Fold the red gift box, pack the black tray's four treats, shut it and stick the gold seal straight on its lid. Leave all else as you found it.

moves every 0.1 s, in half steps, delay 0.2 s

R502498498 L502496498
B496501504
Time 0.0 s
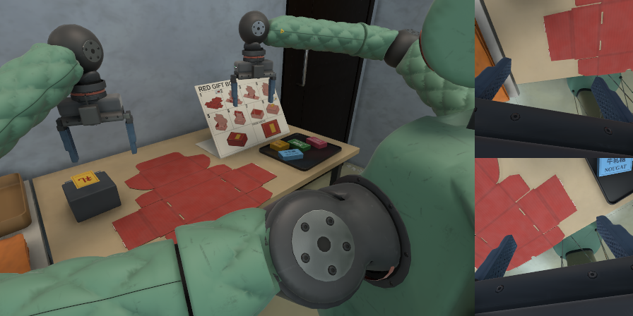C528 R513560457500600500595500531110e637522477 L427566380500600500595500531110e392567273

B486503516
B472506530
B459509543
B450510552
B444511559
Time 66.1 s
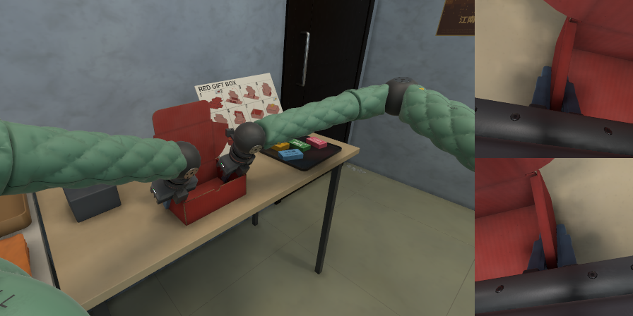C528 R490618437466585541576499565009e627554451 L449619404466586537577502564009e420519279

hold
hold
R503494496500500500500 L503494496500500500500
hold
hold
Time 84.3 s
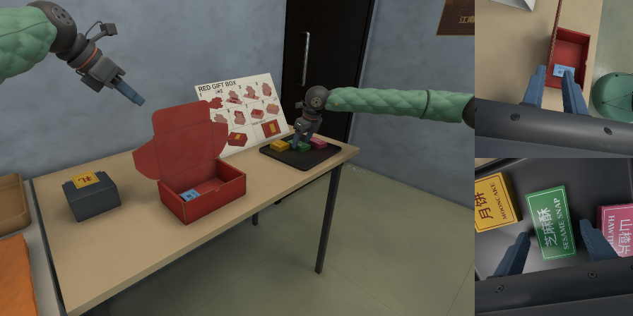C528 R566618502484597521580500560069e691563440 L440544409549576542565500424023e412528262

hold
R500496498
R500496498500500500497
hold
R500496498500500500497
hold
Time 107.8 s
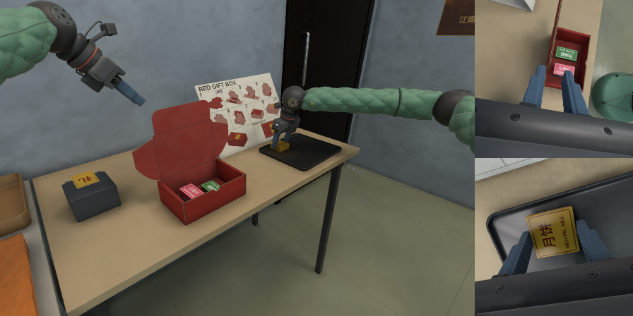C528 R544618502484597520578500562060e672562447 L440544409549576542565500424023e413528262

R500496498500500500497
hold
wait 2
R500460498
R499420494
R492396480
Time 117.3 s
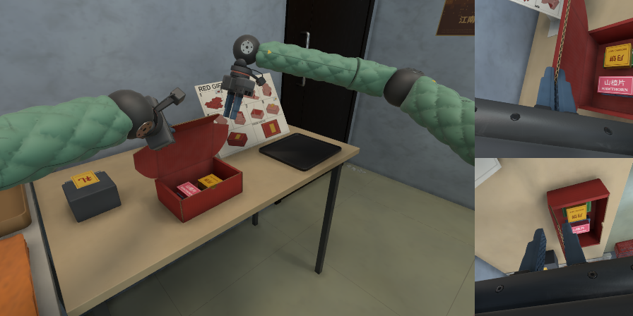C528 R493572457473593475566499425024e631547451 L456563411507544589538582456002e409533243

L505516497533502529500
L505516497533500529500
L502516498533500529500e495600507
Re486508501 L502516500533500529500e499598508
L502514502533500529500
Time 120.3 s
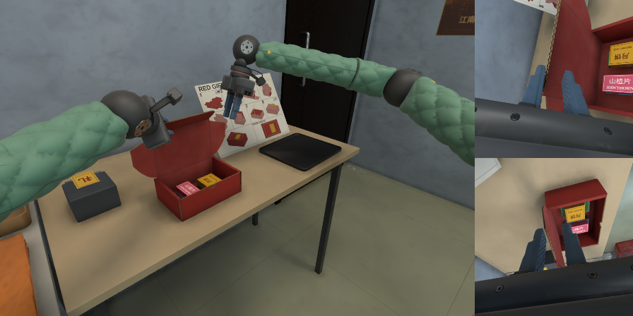C528 R493572457473593475566499425024e631547451 L454562411509546588539580454024e406550245

L442520473449498468500
L432548495449496468500e501504551
L428556503449496468500e501508559
L435548500449496468500e503508570
L449538499449496468500e506510578
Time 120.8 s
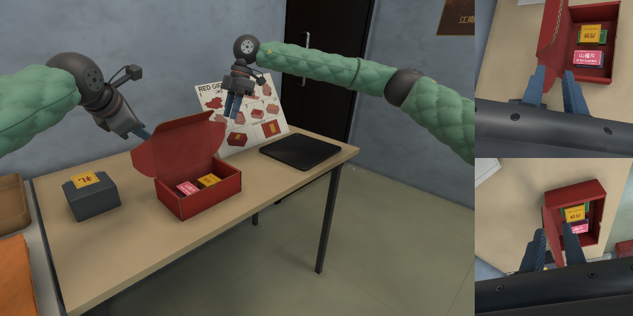C528 R493571457473593475566499424024e631547451 L440563401523574563558542430024e406545244

L468524498460498476500e507506571
L488510498481500490500
L500498498
hold
hold
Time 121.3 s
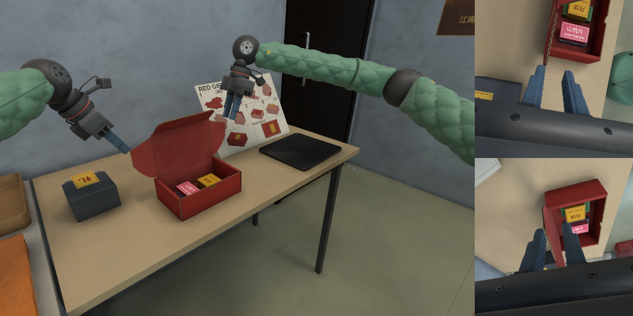C528 R493572457473593475566499425024e631547451 L428572401541585534565499424024e408546257

hold
hold
L502498502
R502496498 L502498502
hold
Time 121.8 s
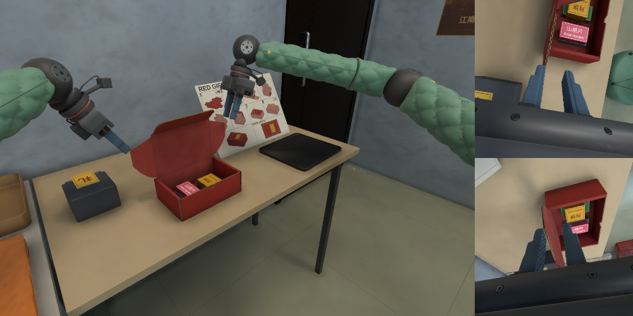C528 R493571457473593475566499425024e631547451 L428572401541585533565499424024e408546258

hold
R491504504505502505500 L498502510505498505500
R482514509508502510500 L498510520511496508500
R481526503e484514501 L506524520
R485536495 L513534517
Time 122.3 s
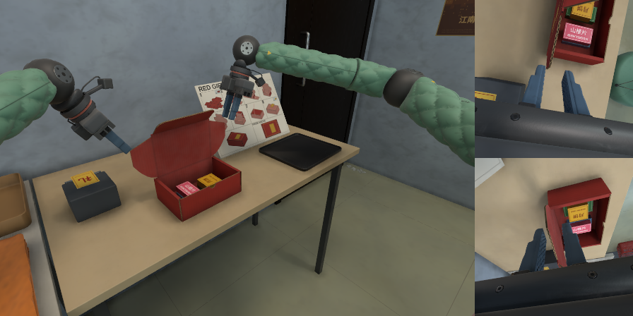C528 R492572458470593477565502424024e631547451 L428573403539585536565502424024e408546258

R486540489 L519536518
R488538490502500500476 L519534516500500500476e502514531
R493520493 L513518508
R501504496 L506502501
hold
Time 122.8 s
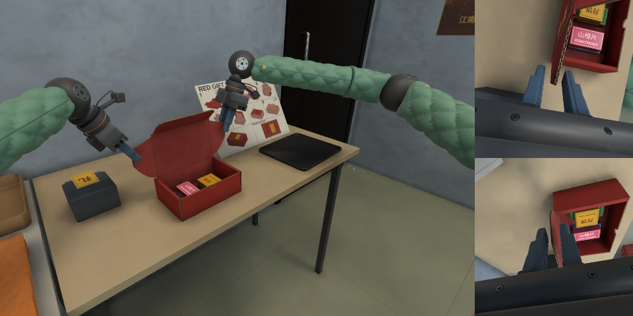C528 R487583457469593479565505424007e629550451 L431583408538585538566504425016e408549261

R503498496500506500500 L505496497500496500500
R508498487498530502500 L512498490500470500500
R515500476497556504500 L522498482502442498500
R516500468497570504500 L530498481502430498500e501468464
R512500468497572504500 L531498486500428498500
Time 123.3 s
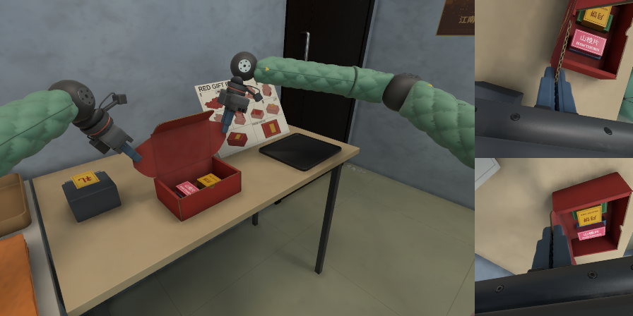C528 R488583456466592482557505418002e631550451 L432583408534584542573505432002e407548258

R506498469498570502500 L530500491501430496500
R500500469498570502500e489472496 L532502494501430496500
R496498469498568502500e476472496 L533500498500432498500
R494498468498566502500e466474496 L532498502500434498500
R491498470498568502500e454474495 L533498506501432496500
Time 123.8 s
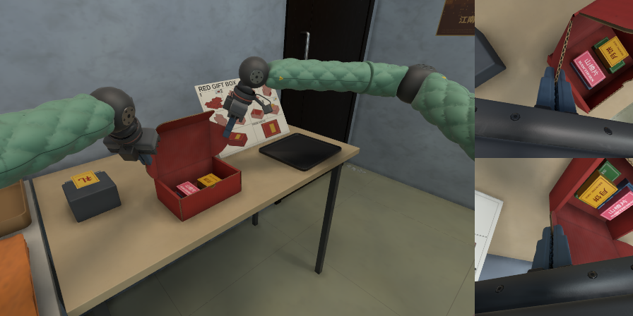C528 R490583447459591509486503401002e639544450 L440583404498582557600503499002e408538250

R487498471498570502500e442472493 L533498510501432496500
R481498472498572502500 L532498516500430498500
R478498476497566504500 L527498517502432498500e531472597
R490506478506544511500 L525506507511454506500
R508514479521512520500 L520514490523488519500
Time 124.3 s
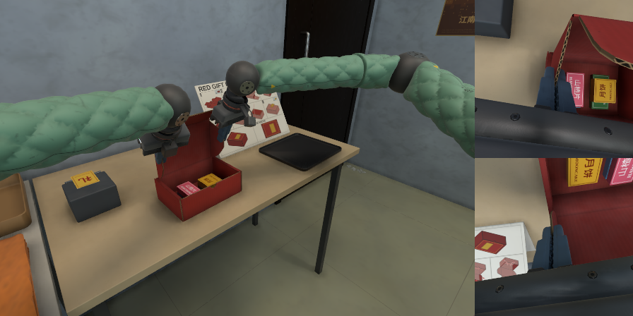C528 R486583439471591531427500431002e628535448 L448583406464582545578500562002e414526266

R518520479528500524500 L520520479528502524500
R516522479528498524500 L518522481528502526500
R514524482530500524500e513524507 L515526485528500526500e492528509
R513528484530500524500e509528508 L513528486530502526500e492532511
R512526488530494522500e509536508 L509528485525506527500e490536508
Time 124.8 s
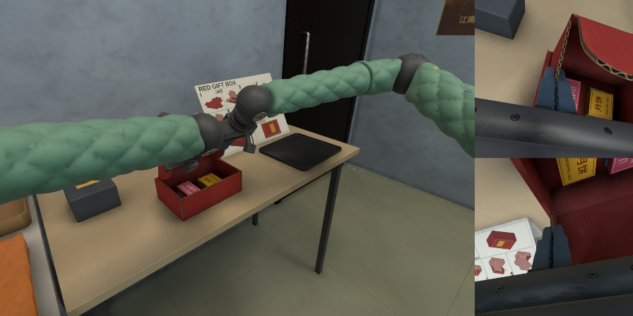C528 R489588434458574552420497440002e629536448 L453588404445561557570498571002e415527271

R512528490533490520500e511540508 L507530485525510529500e490544508
R512530490535494521500e502546509 L507532487525508529500e491552515
R508528491530498522500e492550509 L506530491526502525500e495550526
R503518494519498516500 L505520493519500518500e498538524
R503506496509500506500 L505508497
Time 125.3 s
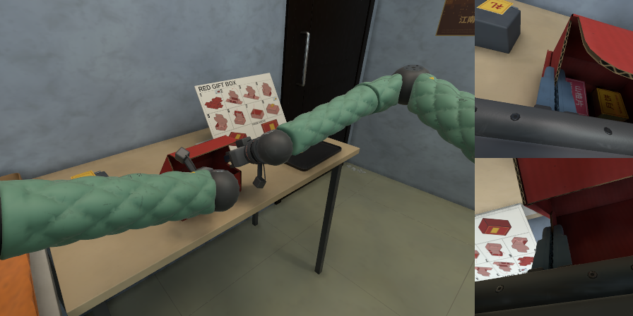C528 R492596432443548567423498436002e633545450 L455595400437532571574499567002e412535272

L502500498
hold
R498496500500500498510
R498496500
hold
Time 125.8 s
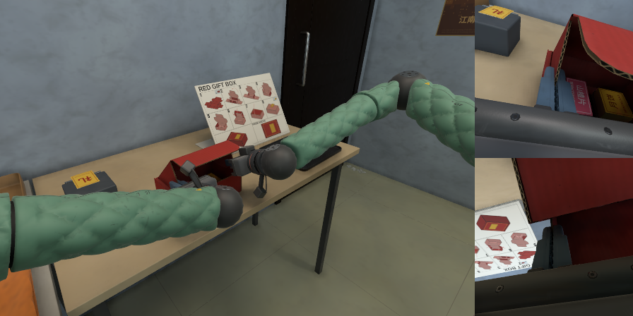C528 R492599431440537571423498436002e633549451 L456598400435521573574498567002e412540274

R500496500500500500500
R500496498
R510492492502498498500
R521484484503494494500
R534474482505484487500
R542466483508476477500e561456491
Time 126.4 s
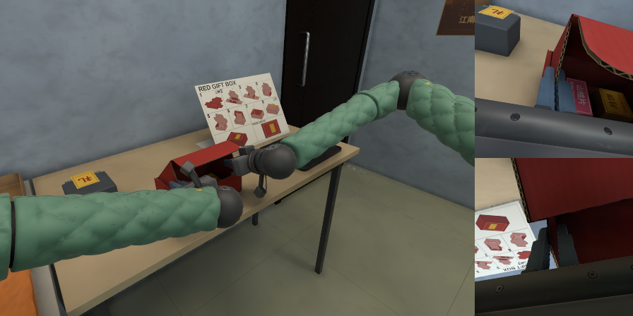C528 R493598430440537571424499435012e633549451 L456598400435520573574498567002e412540274

R544464492502468468500e576442484
R545462498493460460500e595444479
R544452502489458459500e591438472
R536442503489456459500
R516434499489458461500
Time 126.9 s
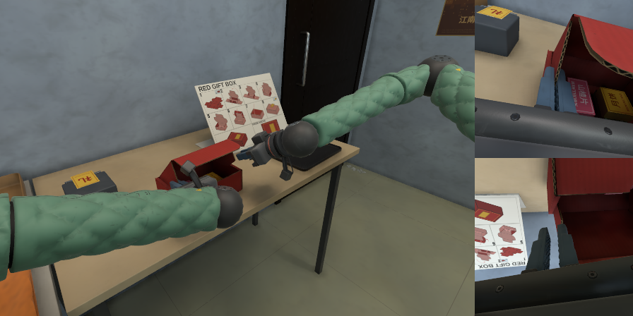C528 R503590428434551555445516418012e652537447 L456598400435521573575499567002e412539274

R496430497489460461500
R477436494489458459500
R462442487489456459540
R451464479489458459540
R440488472487456459540
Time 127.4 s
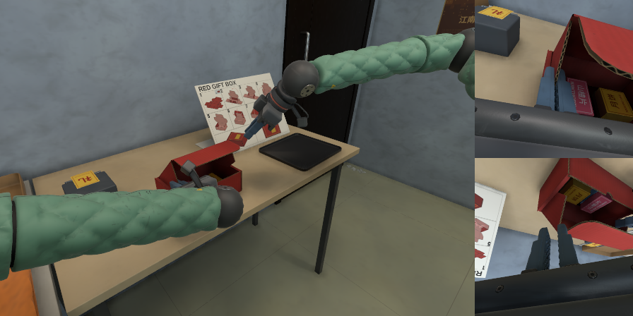C528 R506573428443579522489520403012e660519440 L456598400435521573575499567002e412540274

R438510470489456461540e367492505
R441520469489456459540
R443524467489458459539
R441528467489458459500
R448524472491458462500
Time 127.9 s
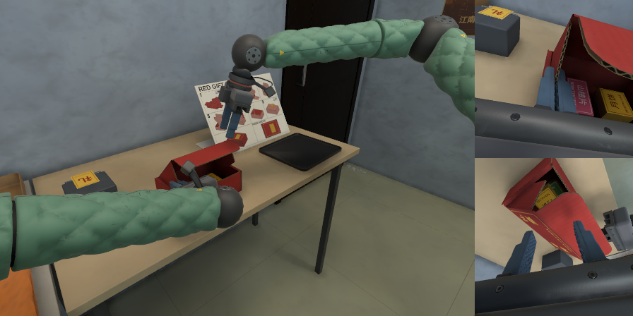C528 R490571422475597495535504406060e630512441 L456598400435520573574499567002e412539275

R458520476491458462490
R475518481487470469500
R497518485485488481486 L502498498500500498510
R511514494490498490500e474522499
R511508496495500495500
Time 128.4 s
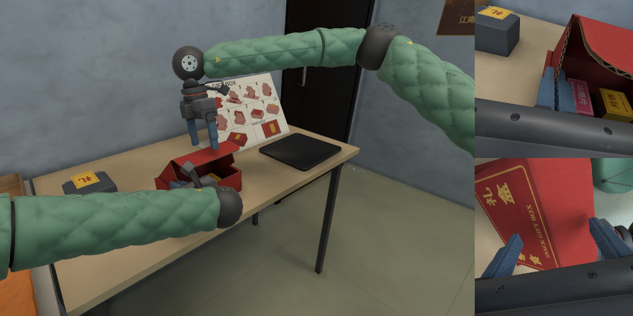C528 R477578415512598483563479425091e596517437 L456598400435520573575499567002e412539275

R505502497 L508494491498502502500
L516490481497504504500
L524488470495506505500e500490490
L525488462495508507488e499488484
L509492465493504503500
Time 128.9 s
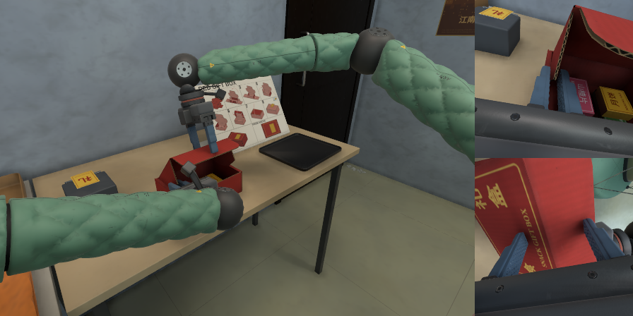C528 R478581414520595477563469429077e593519436 L457598398436521574575500566012e412539273

L485504473495500495500
L476510496497498495500
L476514518e499508506
R504500501 L487518524
L497520516500500500500
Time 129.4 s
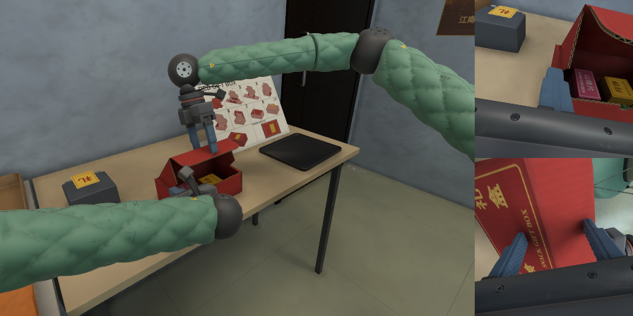C528 R478581413520595477563469429077e593519437 L457598391438524575577504563000e410538266

L503514505
hold
hold
R502506498512500510497 L502506500
R505514497524500523492
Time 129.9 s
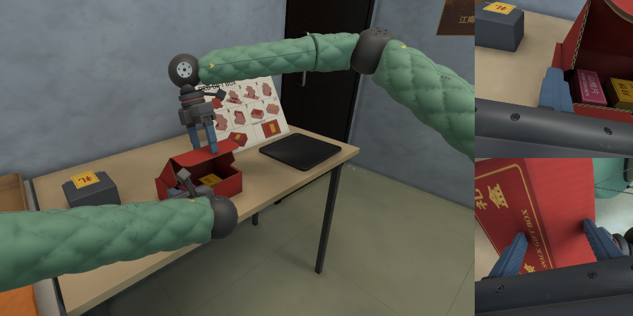C528 R478581414520595477563469428077e593519437 L455601394438523575577503563000e411540268

R507518497533500531500
R504520499538500534492
R502520500542500536500e535474498
R500520502542500538492e529472495
R499520504544500539500
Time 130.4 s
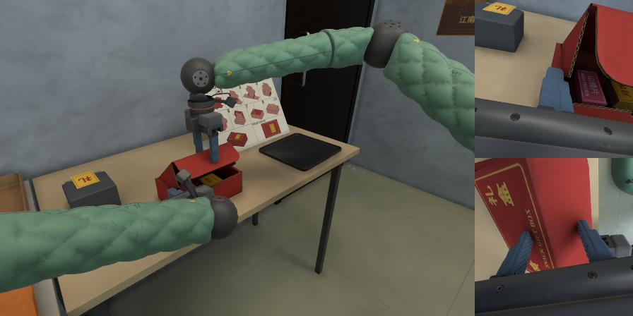C528 R479585413503600497566496425063e602514437 L455601394438523575577503563000e411540268

R497518506542500536490
R497516507542500536492
R499514506538500534500
R502514502528500526500
R504520499521500520500e489514504
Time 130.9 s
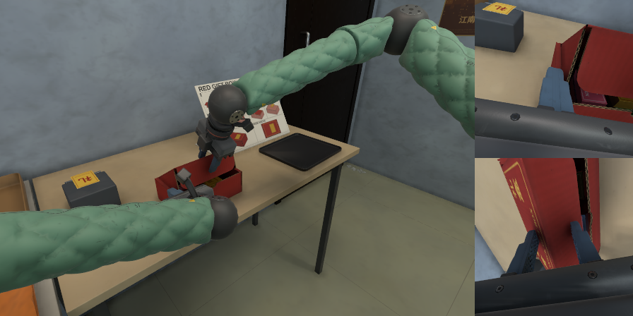C528 R478591414466585539556552436045e609506435 L455601394438523575577503563000e410540268

R505524497519500516500
R507524495516502511500 L502504500
R507518495497502495500 L502496498
R509514496475500479500 L500486498
R509508494467500471500e498504502 L492478490e499488484
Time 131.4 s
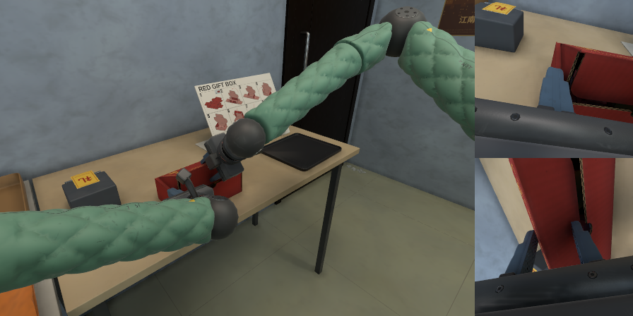C528 R478596413452569555545573448047e608508436 L455601394438523575577503563000e411540268

R509508494465500469500e491508502 L485474483e498486469
R508508491467500471500e487518506 L480474478e495492462
R508510491467500471500 L476474477498500498500e494494456
R507510495467500471500 L473476479488500490500e497480451
R507510497469500472500 L472478478475498481500
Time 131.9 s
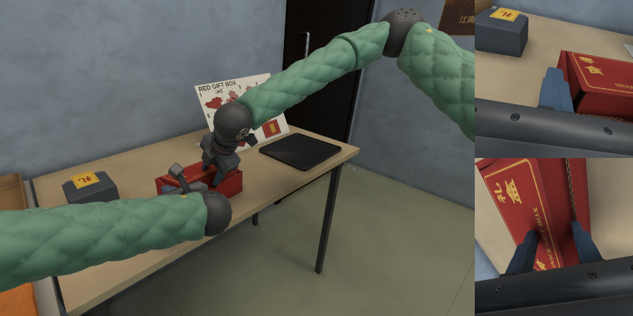C528 R480600411470589534559545433047e608509436 L451597391438524575577504563000e410537261

R507512497470500474500 L472478478465496471500
R504512499472500476500 L472482478458496462500e510454457
R502512498477500481500 L473482479455498459500e513452466
R502510498486500487500 L472482478453498459500e512460478
R502504498493500495500 L472484478453496459500e509470494
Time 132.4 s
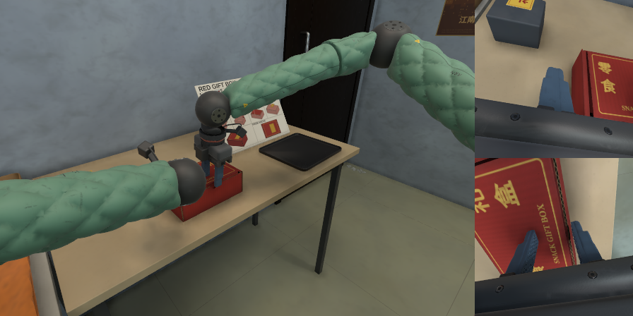C528 R481603410494600507565509425047e603516438 L443592386445554564577503564000e411527247

L472484476453496459500e507480507
L474484477455498459500e504492521
L473484479455498459500e502500533
L479486484455496459500e501504551
L488490488456496461500e501506561
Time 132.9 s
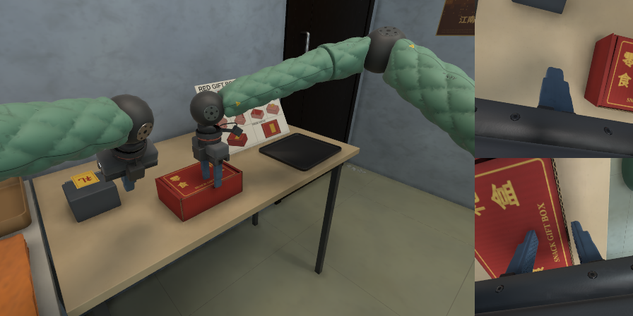C528 R481604410499600501566501425047e601519439 L434588380473592530576501565000e414519243

L497494493474498477500
L500496498491500492500
R502502498
hold
hold
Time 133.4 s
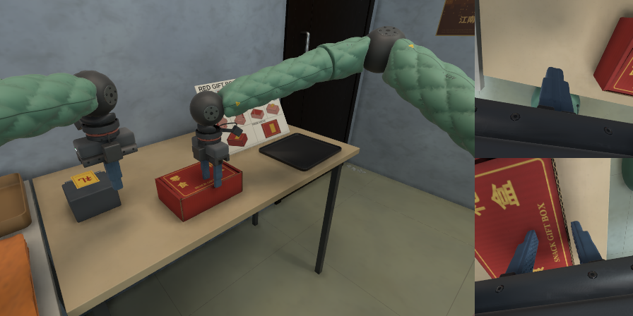C528 R481604410499600501566501425046e601518439 L430586377499600502575500566000e414519251

hold
L504496499
hold
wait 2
R502472500 L509498506487480502500
R508442501 L514498511473458501500
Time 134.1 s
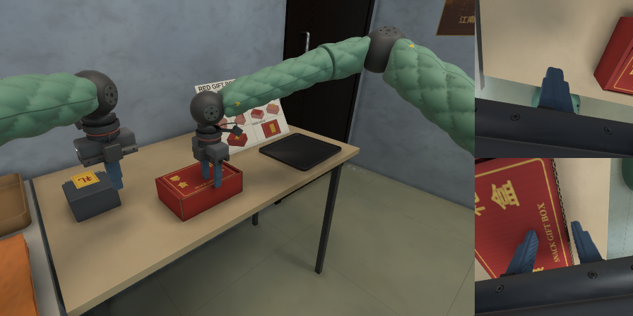C528 R481604410499600501566501425046e602518439 L430586377499600502575500566000e414519251

R533424508500500500500 L521496516469452502500e524474590
R560428515 L521496516471452503500e526478586
R587448523e578486509 L522494514471452503500e526486586
R604480530500500500460e593502515 L520496514471452501534e525494584
R612494533500500500460e603514517 L519496516469452500500
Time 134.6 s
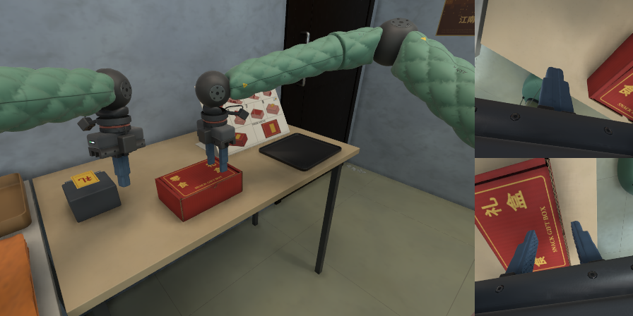C528 R488590412499600501566501425047e610513439 L433586380501598481549517586000e419513266

R610498533500500500460e601522513 L519498516471454503500
R610498531500500498470e604524509 L520498514471454503500
R614496532e607528506 L518498514471452501500
R610494531500500500500e606528500 L518496514471452501500
R610496531e607532496 L518498514471452503500
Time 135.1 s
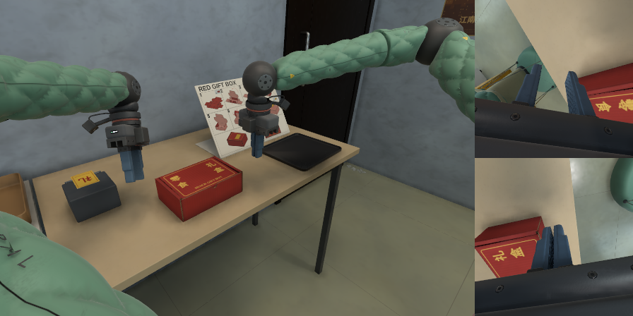C528 R517588421499600501566501425003e642515441 L438586384514589457507543590034e425510283

R610496531e605536491 L518498514471452503500
R607496528e600538486 L518498514471452501500
R593496524 L514500511471452501500e495554540
R568494517 L509498506473458501500e489556528
R533496508502502498500 L500500500484474499500
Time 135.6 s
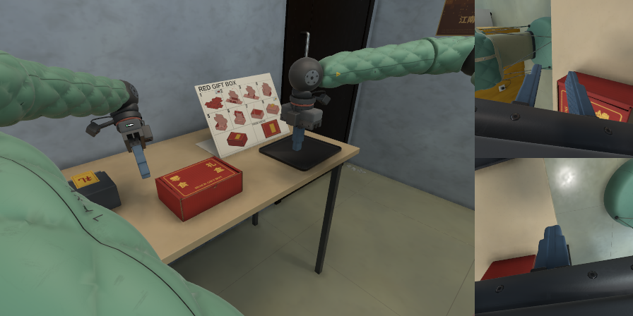C528 R548588430498600501566502425000e675523438 L443586389536575445468565569034e430512296

hold
R500496498
L503496496500500500500
hold
L500498498
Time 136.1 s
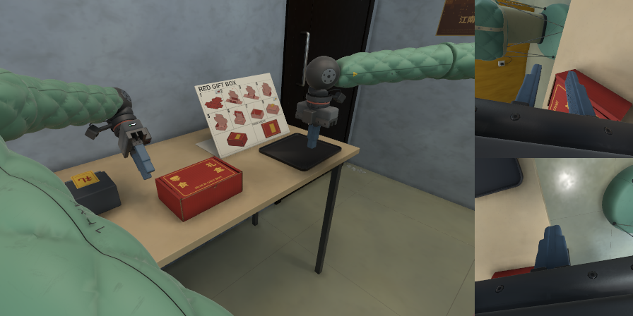C528 R557588433499600502565502424000e684527436 L444586390548568445455573552034e428517297

hold
L497498495
R497496495 L495498493
hold
hold
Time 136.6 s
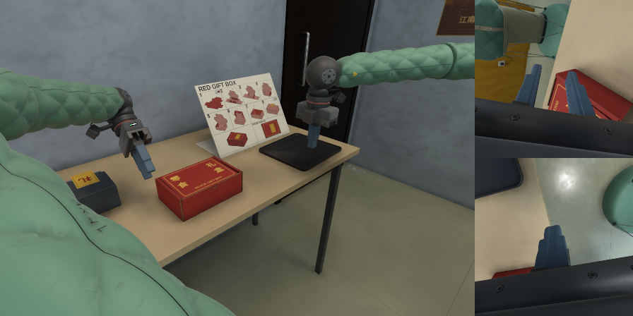C528 R557588433499600502565502424000e684527436 L445586390548568444455573551034e428517297

hold
hold
B502501500
B507504500
B511506500
B515508500
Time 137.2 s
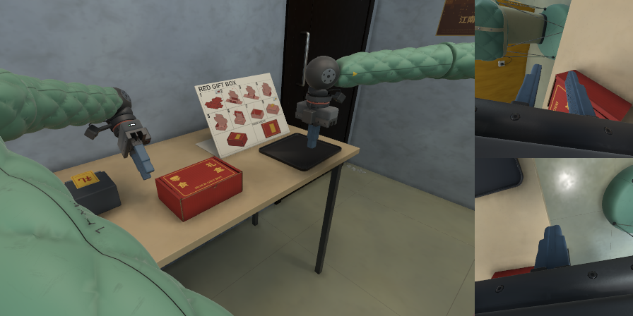C528 R557587433499600502565502424000e684527436 L444586390548568444455573551034e428517297

B518510500
B522512499
R501496496 B525514499
B527515500
B529516500
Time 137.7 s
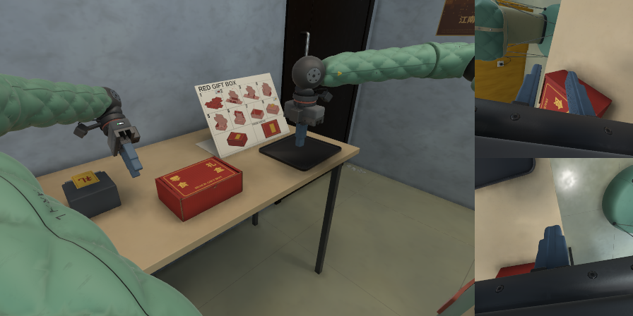C528 R547587437499600502565502424000e674527440 L435586394548568444455573551034e418518301

B532517500
B531517500
B532518500
B532518500
B531517500
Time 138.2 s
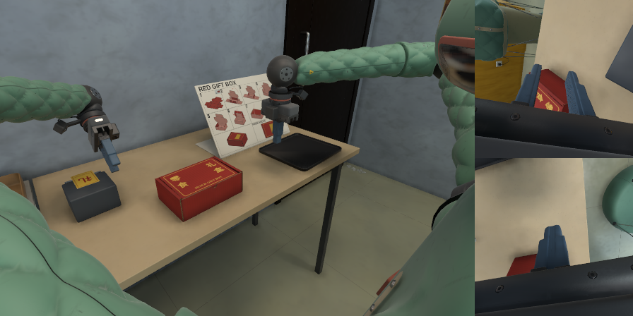C528 R530588444499600502565502424000e657527447 L417586401548568444456573551034e401518308

B529516500
B527515499
B524513499
B522512500
B518510500
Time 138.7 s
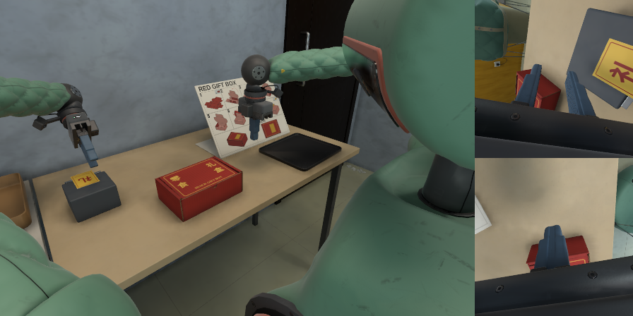C528 R512588451499600502565502424000e640527453 L400586408548568444456573551034e383517315

B514508500
B510506500
B506503500
hold
hold
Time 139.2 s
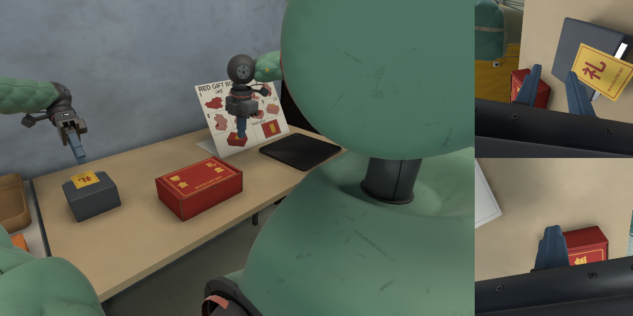C528 R503588454499600502565502424000e630527457 L391586412548568444456573551034e374517319

hold
hold
hold
hold
hold
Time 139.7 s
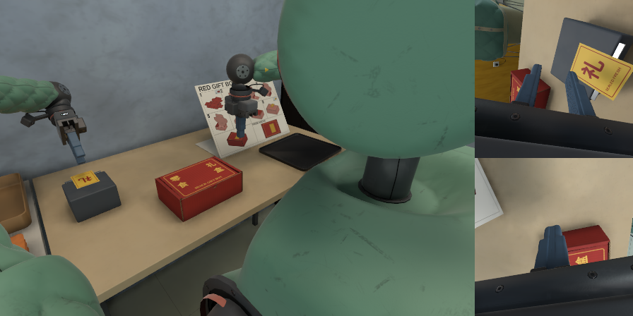C528 R503587455499600502565502424000e629527458 L390586413548568444456573552034e373517319

L480500519
L457504543
L447514555e529544583
L447524555e549526595
L462540540
